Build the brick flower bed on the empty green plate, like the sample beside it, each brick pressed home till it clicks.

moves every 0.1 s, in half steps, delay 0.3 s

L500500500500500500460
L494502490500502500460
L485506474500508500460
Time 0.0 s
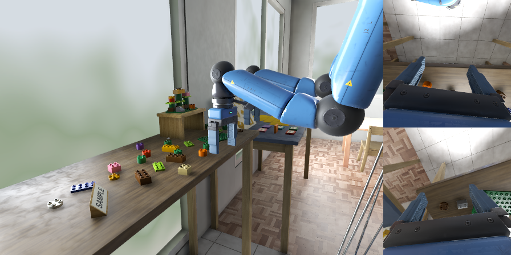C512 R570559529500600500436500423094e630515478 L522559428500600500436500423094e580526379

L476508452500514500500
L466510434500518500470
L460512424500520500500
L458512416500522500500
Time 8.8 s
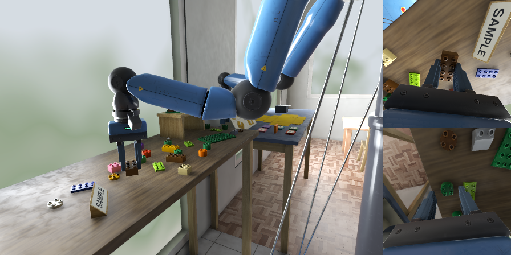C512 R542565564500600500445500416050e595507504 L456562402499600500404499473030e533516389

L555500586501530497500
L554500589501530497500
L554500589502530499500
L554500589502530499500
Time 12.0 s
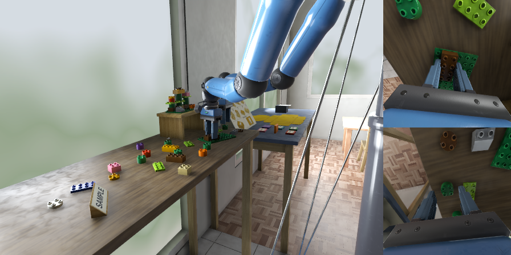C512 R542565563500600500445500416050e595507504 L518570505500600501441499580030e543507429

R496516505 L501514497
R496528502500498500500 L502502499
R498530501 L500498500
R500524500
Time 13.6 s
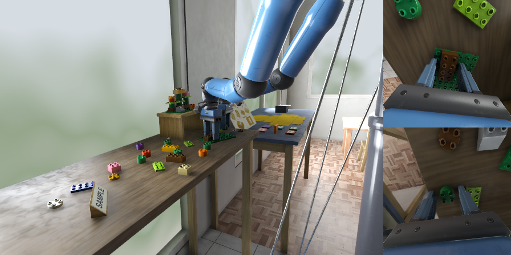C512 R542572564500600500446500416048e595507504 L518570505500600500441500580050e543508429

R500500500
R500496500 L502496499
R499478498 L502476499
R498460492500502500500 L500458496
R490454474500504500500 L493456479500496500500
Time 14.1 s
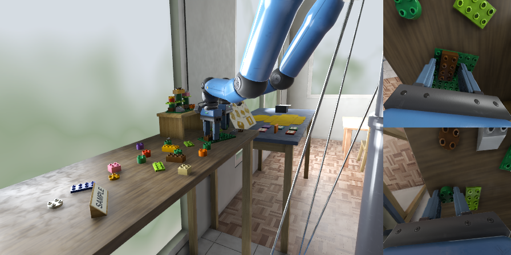C512 R542572564500600500446500416030e595507504 L518570505500600500441500580050e543508429

R480460452500508500500 L486464458500492500500
R469474428499512498500 L478480432500488500500
R462488411499514498500 L472494408500486500500
R457494405500516500500 L469502398500484500500
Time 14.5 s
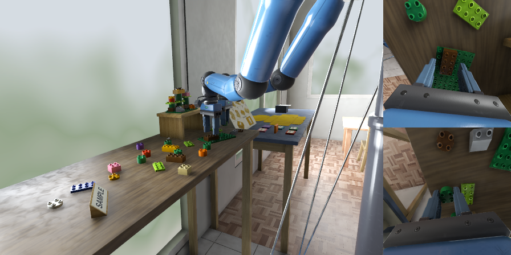C512 R541565561499600500445500417030e596508502 L518563503500600500440500580050e544509427

R459498404500516500500 L468504397500484500500
R460498406498516501500 L468504397497484499500
R458498407498516501500 L469502398497482499500
R458500407498516501500 L469502398500482500500
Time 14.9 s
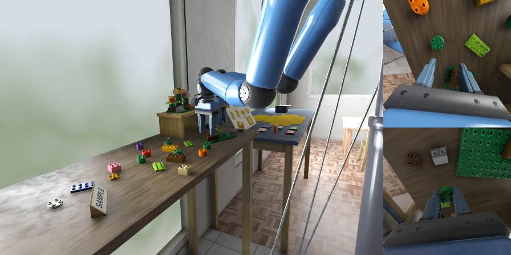C512 R533561543500600501436501423030e595511494 L512561485500600501431499573050e545515413

R459500406498516501500 L467504399500484500500
R461500409500514500500 L466504398498484501500
R464500419500512500500 L468504397498482501500
R474506441498510501500 L468504397498482501500
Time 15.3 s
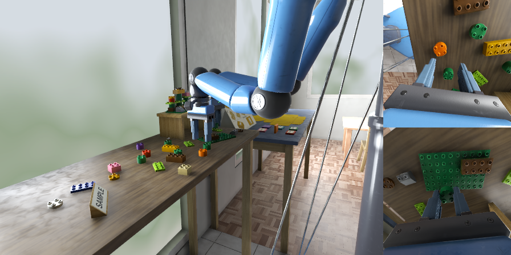C512 R523561522500600500427500432030e594512486 L505561462500600501423500563050e550519397

R484512463498508501500 L467504399498484501500
R492510482 L468506405498484501500
L471510413498486501500
L478512432498490501500
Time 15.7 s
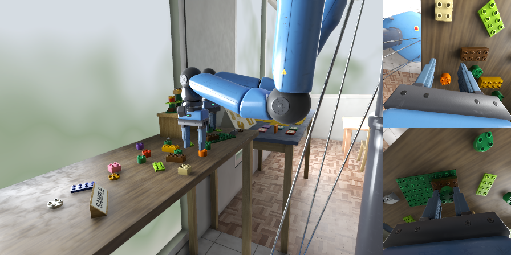C512 R516562505500600501421501439030e592512480 L498562439500600501415500552050e557520387

L485512456498492501500
L492508477
hold
hold
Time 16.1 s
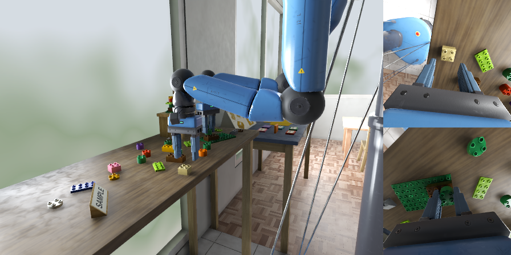C512 R515563502500600500420500441030e591512480 L492564420500600501410500543050e562520384

hold
R500506500
R503510501
R503510501
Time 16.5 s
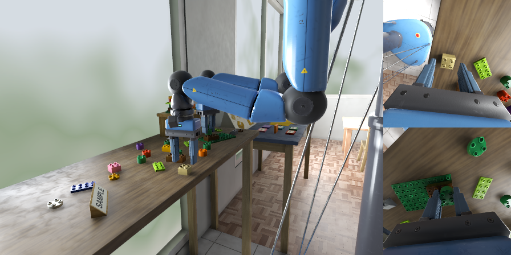C512 R515563502500600500420500441030e591512480 L491565417500600500409500542050e562519384

R500512500 L500500500
R500516500
R502522499
R502522499
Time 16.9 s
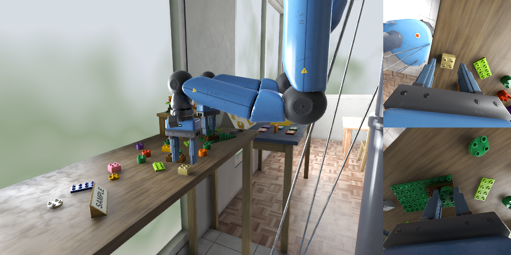C512 R515565502500600500420500441030e592512480 L491565417500600500409500542050e562519384

hold
hold
R502510499 L496514502
R500502500 L495528503
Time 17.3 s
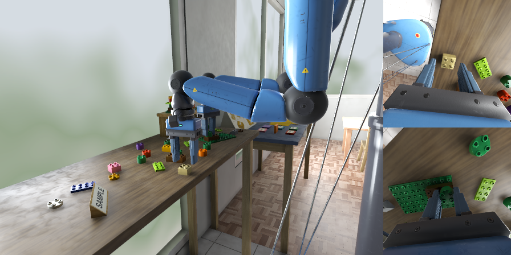C512 R515566502499600501420500441030e592512480 L491565417500600500409500542050e562519384

R500500500 L496528502
L498522501
L502516499
L502508499
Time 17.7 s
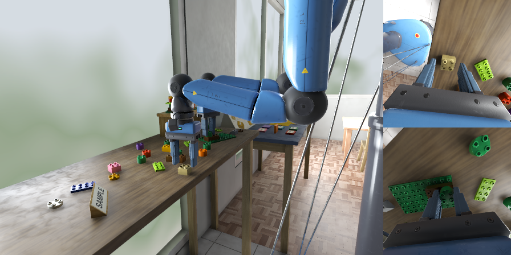C512 R515566502500600500420500441030e592512479 L491568417500600500409500542050e562520384

L500504500
hold
hold
R500500500500500500520 L500498500500500500460
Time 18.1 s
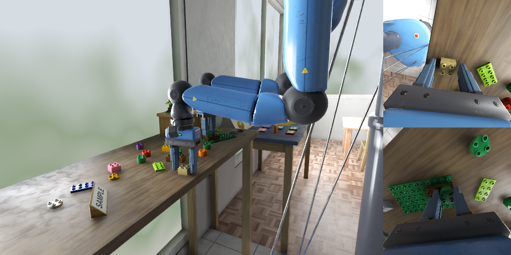C512 R515566502500600500420500440030e592512480 L491572417500600500409500542050e563519384

L500498500500500500460
L500500500500500500460
L500500500500500500460
L500500500500500500469
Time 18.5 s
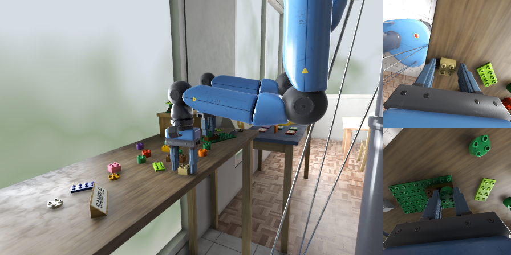C512 R515566502500600500420500440030e592512479 L490572417500600500409500542050e563519384

hold
R500496500 L501496502
R500476500 L501478502
R502458504 L503460505
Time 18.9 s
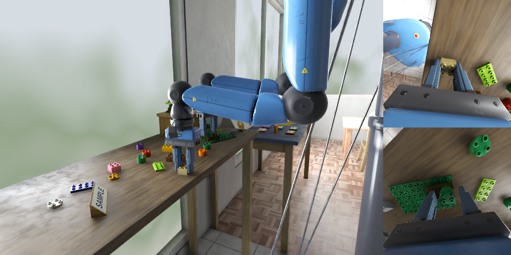C512 R515566503500600500420500440050e592512480 L490572417500600500409500542030e563519384

R508456518501494502500 L512454525500504500500
R516466537503486501500 L522460547500508500500
R525480562504478503500 L531472572500512500500
R530494579506470506500 L536482590502514499500
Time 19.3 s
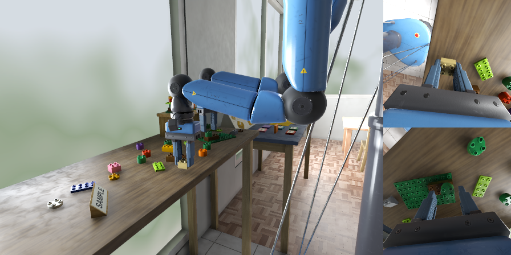C512 R515560503500600500420500440050e591512480 L491566419500600500409500542030e562519384

R529500589506466506500 L537488596502514499500
R526502593507466505500 L539490595502514499500
R519502592507466508500 L539490595502514499500
R514502591507464508500 L539490595501514497500
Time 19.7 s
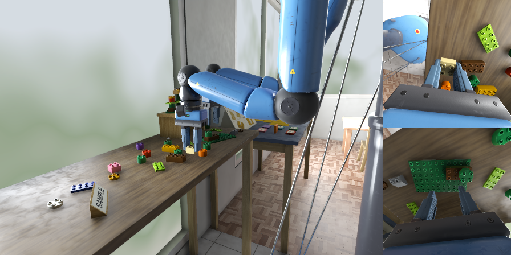C512 R521556518496600503433500426050e594513483 L498560435499600500414500550030e559520385

R507500592507464508500 L539490595500514500500
R502500595505464509500 L538490598500514500500
R498500595504464507500 L538490598502516499500
R492500593504466507500 L538490598502516499500
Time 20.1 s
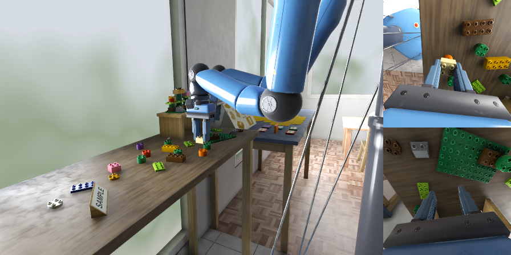C512 R525557538489599505456500410050e596512489 L506558457500600500420500559030e553519393

R485500593503466510500 L540490597502514499500
R482502588503468510500 L539490595502514499500
R483510573502472508500 L539492595502514499500
R486518553500480504500 L539494595500514500500
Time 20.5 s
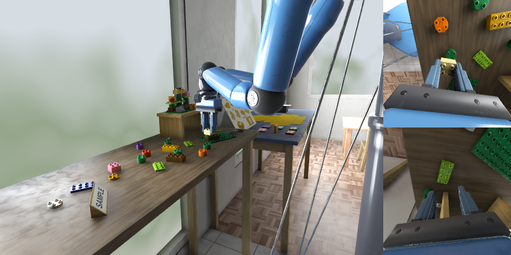C512 R524557560482598503481500402050e592507501 L515556478499600500427500568030e548517406

R491528530502488504500 L537502592500514500500
R497534511 L533514585502514499500
R497522499 L527534565502510499500
R498504496500500500500 L519550542503506501500
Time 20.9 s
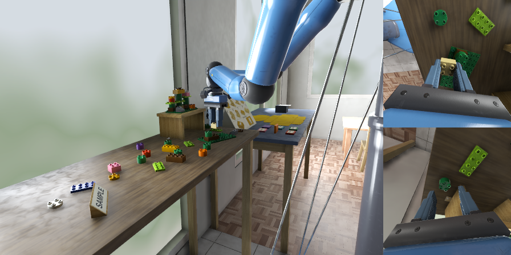C512 R520560574476597500500500400050e587498514 L524555500500600499435500576030e546511422

L509550520503504501500
L501542506
L499524498
R500500500
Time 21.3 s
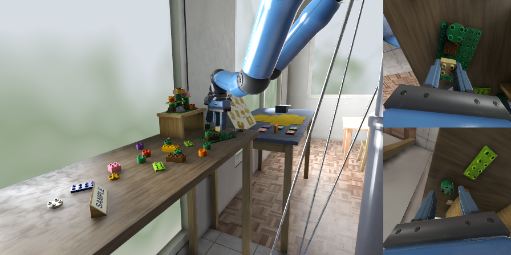C512 R520564575476597500501500400050e586496515 L529563513500600500440500580030e547505434

L499500498
hold
hold
hold
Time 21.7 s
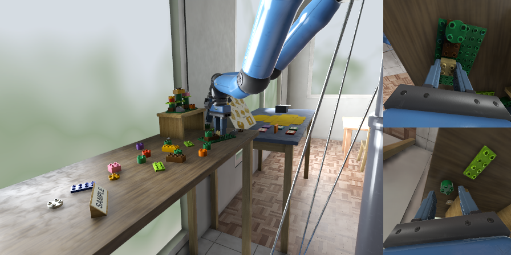C512 R520564575476597500501500400050e586496515 L529568513500600500441499581030e547505435

L495504496
L492506493
L494506494
L499506498
L500508500
L500508500
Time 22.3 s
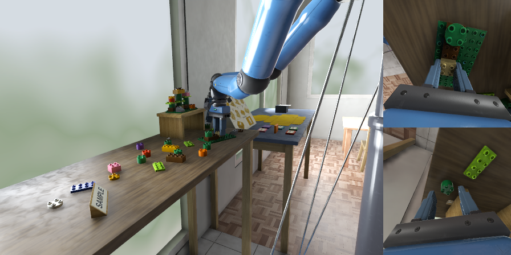C512 R520564575476597500501500400050e586496515 L528568512500600500441499581030e546505434

L501514497
L501522497
L501520497
hold
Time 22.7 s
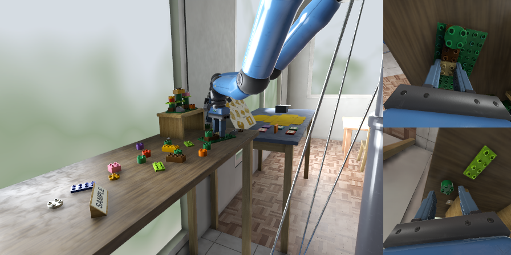C512 R520564575476597500501500400050e586496515 L528570512500600500441500581030e546505434

hold
R496516502 L501508497
R494530501 L500502500
R492532502 L500500500
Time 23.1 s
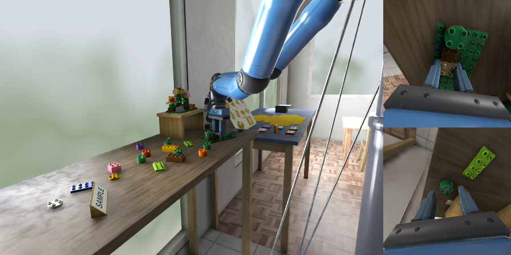C512 R520564574476597500501501400050e586496515 L528571512499600501441499581030e546505435

R494526501
R496516497
R499508498
hold
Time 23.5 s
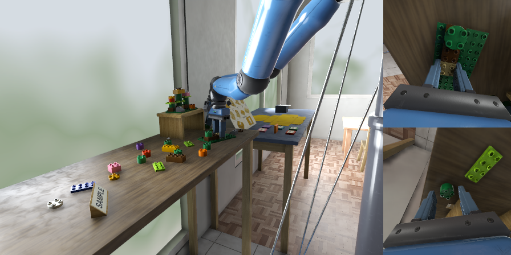C512 R519569575476597500501500400050e585494516 L528571512500600500441499581030e546505434

R500500500
R500498500500500500460 L500498500500498500520
R500500500500500500460
R500500500500500500460 L500500500500500500500
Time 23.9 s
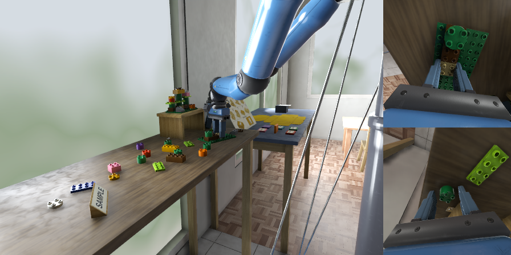C512 R518572575476597500501500400050e584493517 L528571512500600500441499581030e546505434

R500498500500500500460
R500498500500500500467
hold
R502496499 L500494500
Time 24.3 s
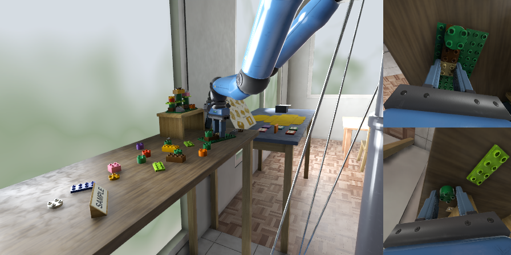C512 R518572575476597500501500400033e584493517 L528571512500600500440500580034e546505434

R504476500 L499476498
R508456498 L497456495500496500500
R514446488 L491452484500488500500
R519448471500502500500 L486456475500480500500
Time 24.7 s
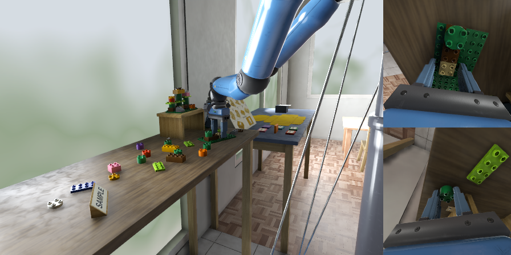C512 R518571575476597500501500400031e584493517 L528570512500600500440500580050e546505434

R527468446500504500500 L480468468500470500500
R537490422499506498500 L474482462499464498500
R540502407497508499500 L472492458499464498500
R534504397498508501500 L472498458500464500500
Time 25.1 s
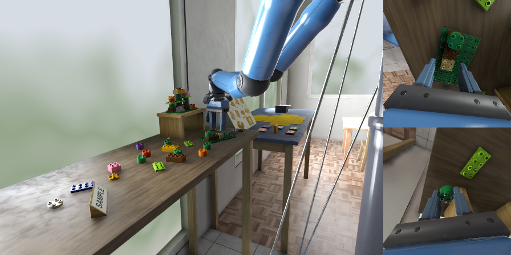C512 R521561572476597501501501400031e588499512 L526560509500600501434499575050e546507431

R527504391500508500500 L473500460498464501500
R517504390500508500500 L473500460498464501500
R505504390497508499500 L473500460500464500500
R497504392497508499500 L472502461500462500500
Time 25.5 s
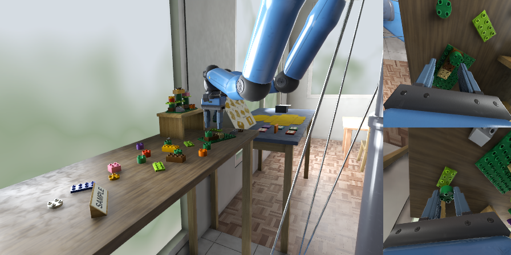C512 R529559553476597502495500400031e599511496 L520558500500600501416500554050e545510425

R489504397500506500500 L471504459500462500500
R485506406500506500500 L473504460500464500500
R485510428 L473506460500464500500
R489514456498502501500 L472504461500464500500
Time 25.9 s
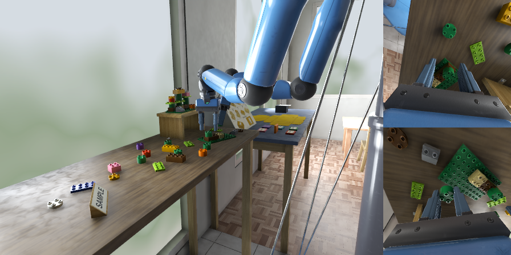C512 R531560529476597503488500401031e609517481 L514558491500600500404500527050e544513419

R494510481498502501500 L473504460498464501500
R499504494 L473504460498464501500
L473506460500464500500
R500500500 L473504460500464500500
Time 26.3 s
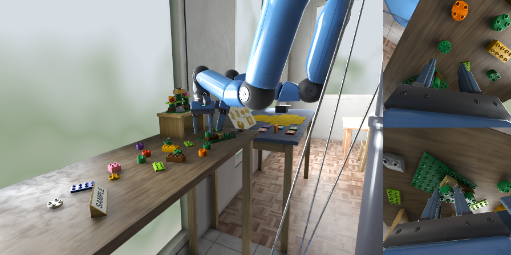C512 R528562513476597504485501401031e613518476 L508559482500600501400500499050e544515412

L473504460500464500500
L473504460500464500500
L473504460500464500500
L473506460498462501500
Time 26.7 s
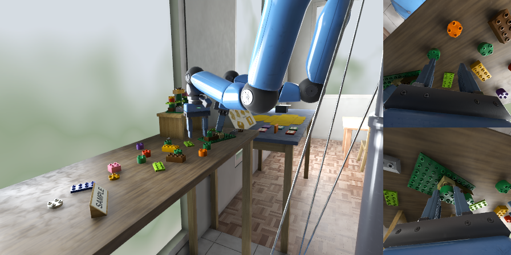C512 R528563512476597504485500401031e613518476 L501560473500600500404500471050e544516407

L472504461498462501500
L472504461500464500500
L473504460500464500500
L473504460500464500500
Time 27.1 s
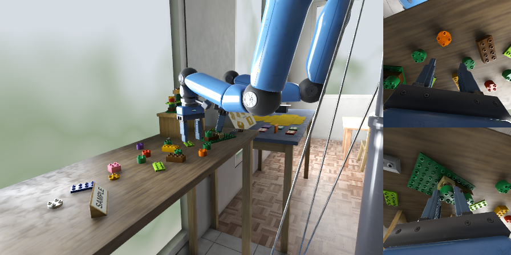C512 R528563512476597504485500401031e613518476 L495561464500600500416500445050e544517403

L473504460500464500500
L473504460500464500500
L474506462498466501500
L476508465498468501500
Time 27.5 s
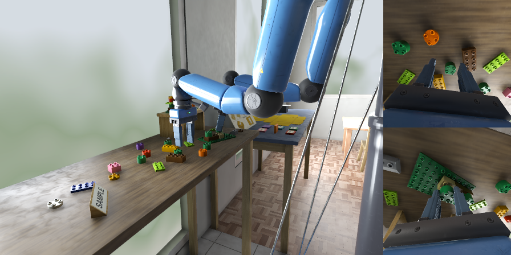C512 R528563512476597504485500401031e613518476 L489562456500600500435500424050e544518399

L483508473500476500500
L488508482500484500500
hold
L498502496500498500500
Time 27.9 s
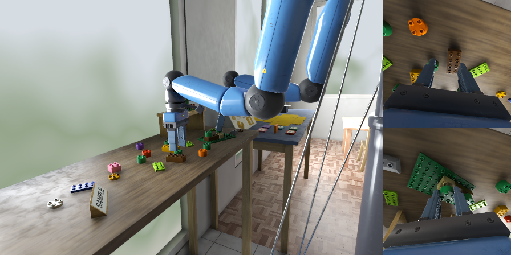C512 R528563512476597504485500401031e613518476 L483564447500600500458500409050e544518397

L500500500
hold
hold
hold
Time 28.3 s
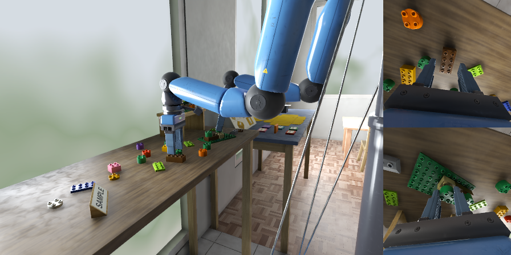C512 R528563512476597504485500401031e613518476 L482565445500600500465500406050e544518396

hold
L502498499
hold
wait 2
R503504501
